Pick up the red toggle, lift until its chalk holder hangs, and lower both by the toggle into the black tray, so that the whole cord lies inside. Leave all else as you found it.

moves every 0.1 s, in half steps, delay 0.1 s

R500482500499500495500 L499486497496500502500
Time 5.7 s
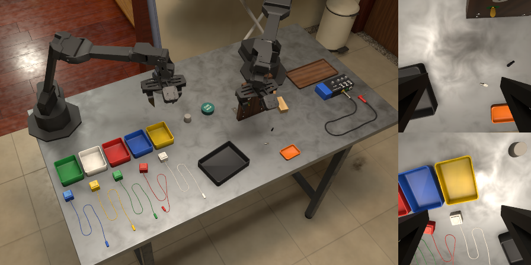C550 R477755491498600500594501535066 L558762494501600501594499534066

R501482494
R501482482499498495495
R502484460499496495500
R501486429497496494491
R502490400495494493500
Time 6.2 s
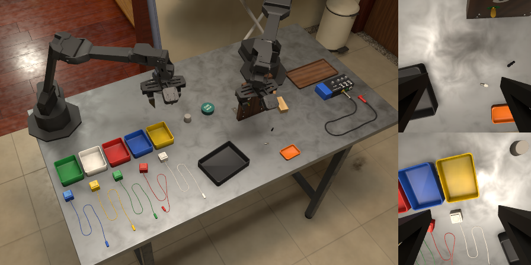C550 R477755488499600500593501537057 L558762494500600501594499534066

R502496379493494492495
R502500368494492490500
R504504364494492490495
R504508364494492490500
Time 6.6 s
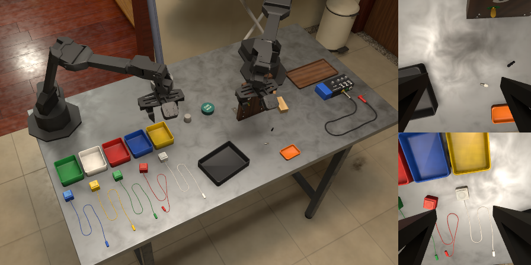C550 R477757467501600498591499542046 L558762494500600501594499534066

R505514367493492492495
R505520370493492492500
R505526370493490492495
R506532368492490491500
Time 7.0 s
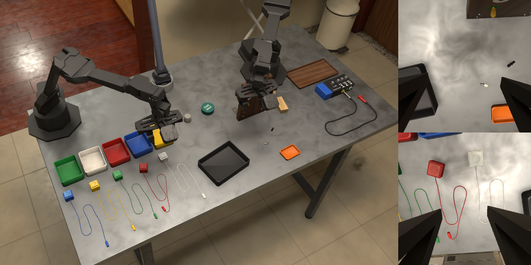C550 R477762449504600497588498547037 L558762494500600501594499534066

R508538369492492491495
R510546374492492491500
R509556383492492491500
R508566394493490492500
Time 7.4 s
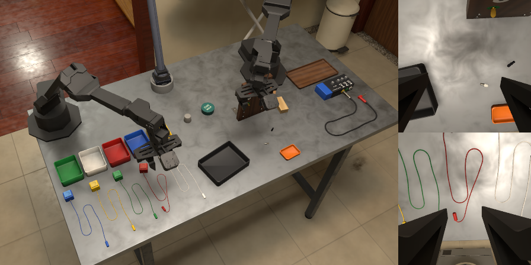C550 R477772427507600494585497553031 L558762494500600501594499534066

R508572401493490492500
R507570414493490492500
R507562431493492492500
R508546449493494492500
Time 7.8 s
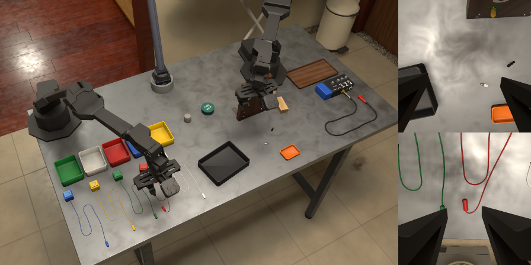C550 R477787413509599493582497557031 L558762494500600501594499534066

R510528467
R511510481495498493500
R510494487
hold
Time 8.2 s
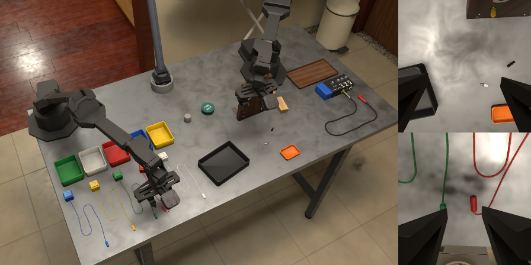C550 R478793410511599492581496559031 L558762494500600501594499534066

hold
R506486494498500496494
R512492495498498496500
R519500499496496495494
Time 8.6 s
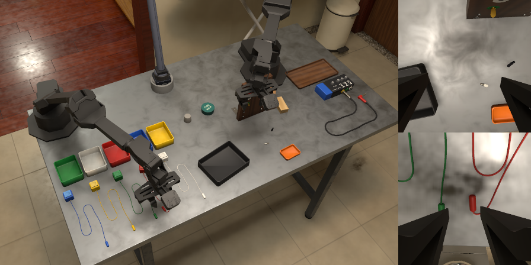C550 R478793410511599492581496559025 L558762494500600501594499534066

R526514503496494495500
R528526507
R523528508
R516518504
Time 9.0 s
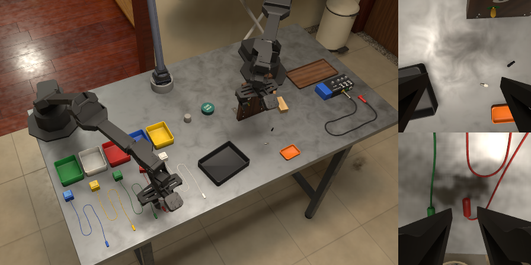C550 R481799410512599491579496561023 L558762494500600501594499534066

R509506500
hold
hold
R504490498498500499477
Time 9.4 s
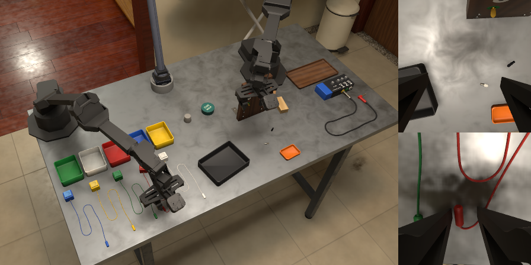C550 R482801411512599491579496561023 L558762494500600501594499534066

hold
L499488497496500500500
hold
hold
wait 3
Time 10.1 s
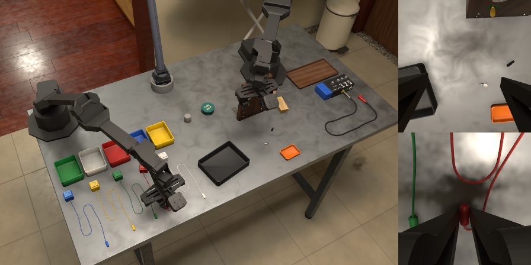C550 R483801412512599492579496561007 L558762494501600501594499534066

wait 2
R496478491496500495500
R497462494495502493500
R495432497491506488500
R491398504488510481500
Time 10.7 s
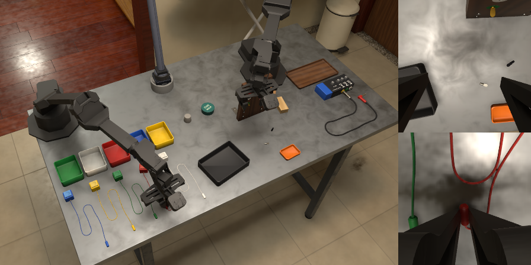C550 R482801412513599491579495561006 L558762494501600501594499534066

R489360515484520472500
R489332528481528464500
R483328541483534461500
R481338554487534463500
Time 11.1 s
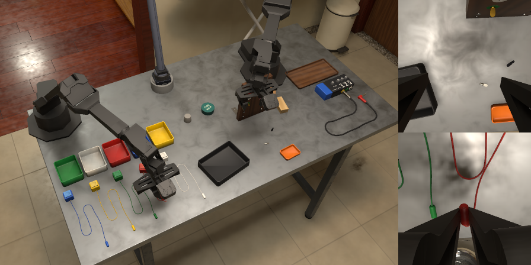C550 R479786415521596484585490551006 L558762494501600501594499534066

R478348563491534463500
R475358568496536463500
R475366568498536462500
R475372568500536463500
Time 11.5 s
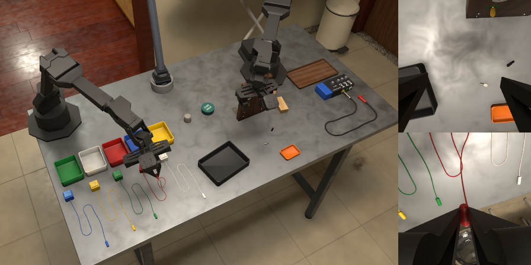C550 R475768424533591476591475532006 L558762494501600501594499534066

R473380567502534464500
R470384568503534463500
R471386564506534462500
R471386559506532462500
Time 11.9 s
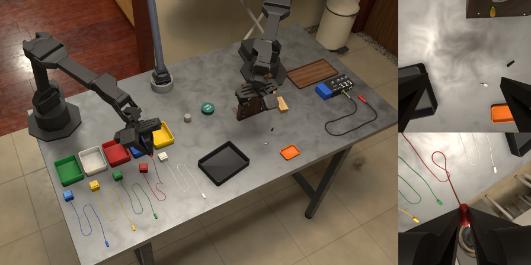C550 R470753435543585471590458511006 L558762494501600501594499534066

R469384558507532463500
R468384560510530462500
R470382561511528460500
R471384559511528460500
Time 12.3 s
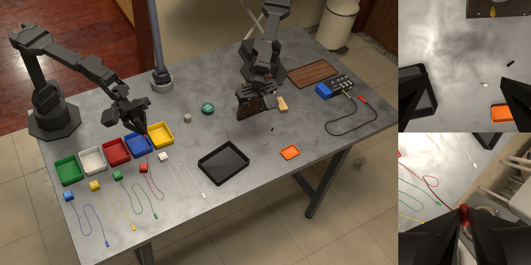C550 R465736445554578467579440488006 L558762494501600501594499534066

R472382558514526460500
R472380558514526460500
R471378555517524459500 L499486497
R471376555517522459500
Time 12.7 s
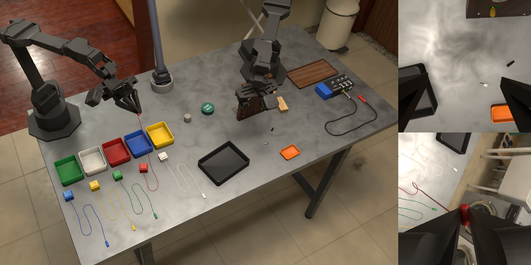C550 R462722453562570465564429471006 L558762494501600501594499534066

R474366550513520457500
R481352542512518454500
R486350533507514456500
R488358521502512460500
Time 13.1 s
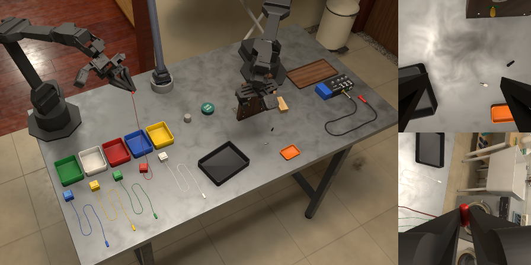C550 R459702460573558463541420455006 L558762494501600501594499534066

R488380514497508468500
R489400507495504476500
R488416505492500482500
R488424505493500484500
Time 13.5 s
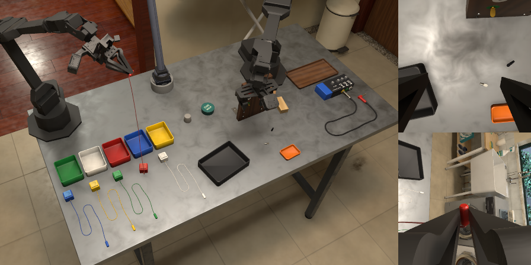C550 R459690461578549461530416454006 L558762494501600501594499534066

R489432503492500486500
R490438501494500487500
R493440501494500487500
R495434501492500486500
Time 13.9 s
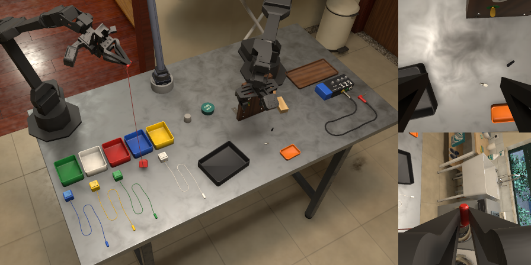C550 R458681461581543460524413457006 L558762494501600501594499534066

R500412509489498480500
R508392514487496474500
R525394512485494470500
R545412505486494471500
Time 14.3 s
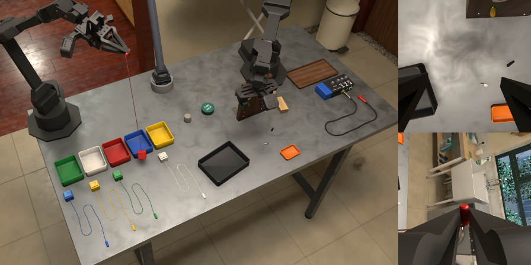C550 R459669462585532459516409461006 L558762494501600501594499534066

R569442496486494471500
R588464491487492474500
R603480490486492471500
R611486492486492471500
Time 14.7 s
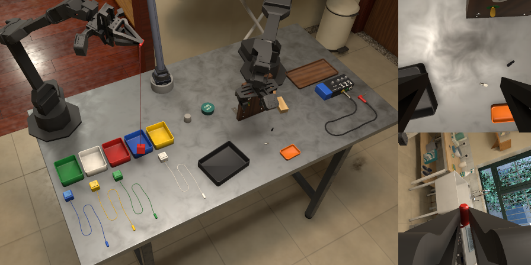C550 R473664460590519461506406467006 L558762494501600501594499534066

R613484491486492469500
R612480490486494469500
R611478487487494467500
R612478486488494468500
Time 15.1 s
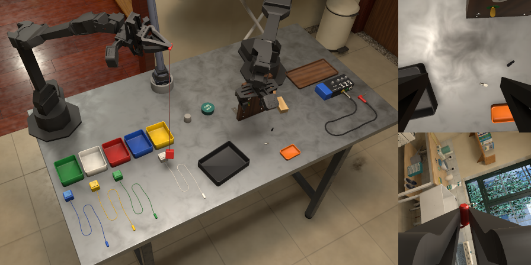C550 R492665458593503463493404473006 L558762494501600501594499534066

R614478487488494468500
R614480487488494468500
R607482490487496470500
R597484491488496472500
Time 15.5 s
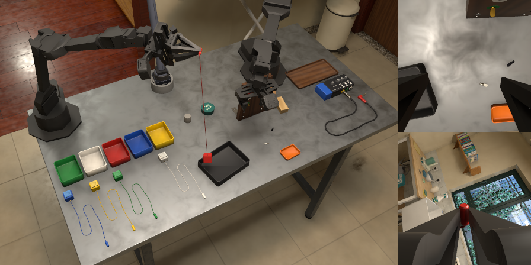C550 R512667455593488466480405478006 L558762494501600501594499534066

R577484494489496475500
R558482496491498479500
R535478499492498482500
R519474504495498485500
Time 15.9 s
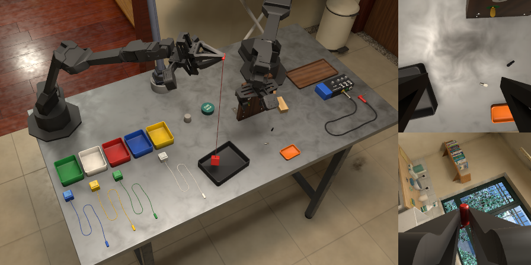C550 R524669452592479468472406481006 L558762494501600501594499534066

hold
hold
hold
hold
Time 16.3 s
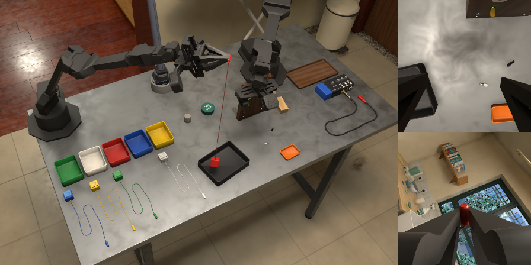C550 R526669452592477468470406481006 L558762494501600501594499534066

hold
hold
hold
hold
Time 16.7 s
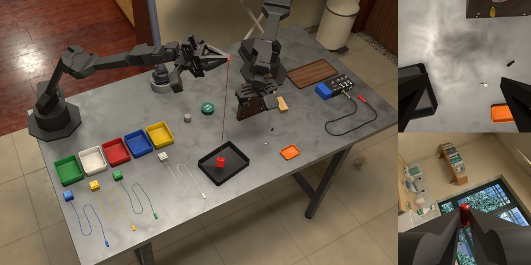C550 R526669452592477468470406481006 L558762494501600501594499534066

hold
hold
hold
hold
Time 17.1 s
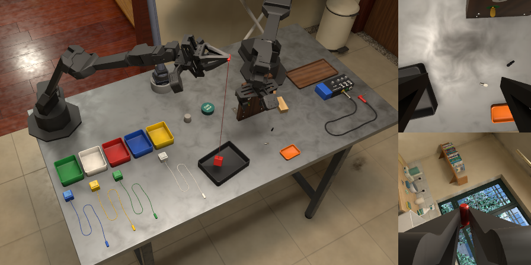C550 R526669452592477468470406481006 L558762494501600501594499534066

R489480507499500495500
R488492509499500497500
R492516514501498505500
R493526521502498508500
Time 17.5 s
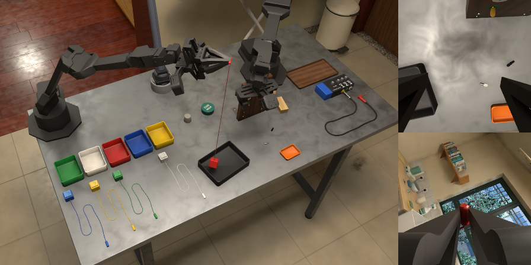C550 R528675451593481468473406480006 L558762494501600501594499534066

R497522530502496508500
R507522536502494508500
R517524542501492510500
R524532543502492513500
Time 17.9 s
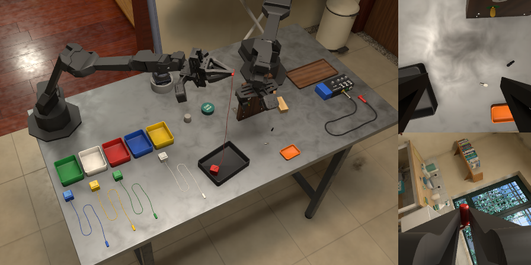C550 R531684455595489470482404477006 L558762494501600501594499534066

R528564539506492517500
R529588535506494522500
R518606524508496526500
R508622514508498530500
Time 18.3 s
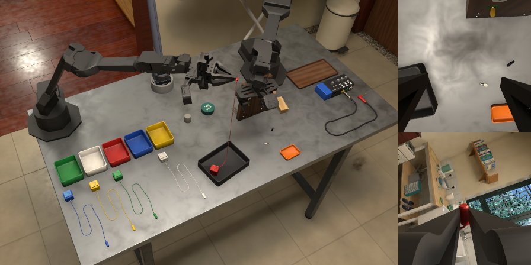C550 R535696460596500473492404473006 L558762494501600501594499534066

R501628507507498532500
R497628505507500532500
R498622503508500530500
R501622503508500530500
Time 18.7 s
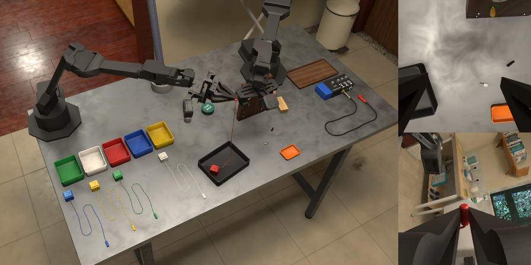C550 R536722461594522474513406468006 L558762494501600501594499534066

R503628502509498533500
R503628499509498533500
R503628499509500533500
R503626499509500533500
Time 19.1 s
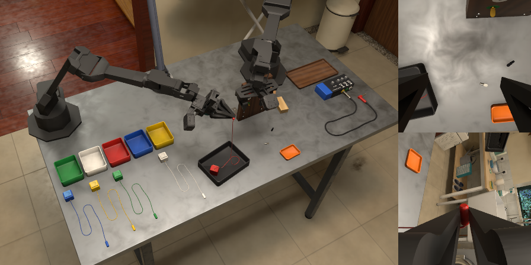C550 R537742461589539476529411464006 L558762494501600501594499534066

R503626499507500532500
R503620502508500530500
R508614502506500529500
R512612502506498529500
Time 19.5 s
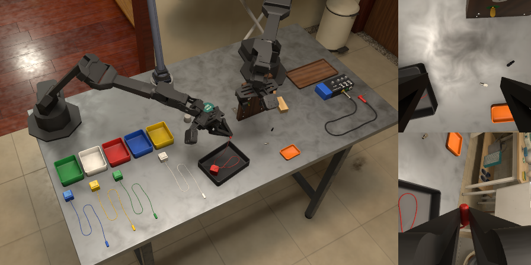C550 R537766461579557478546421459006 L558762494501600501594499534066

R521606512506496526500
R530596520505496524500
R529574521504496516500
R527554518504496509500
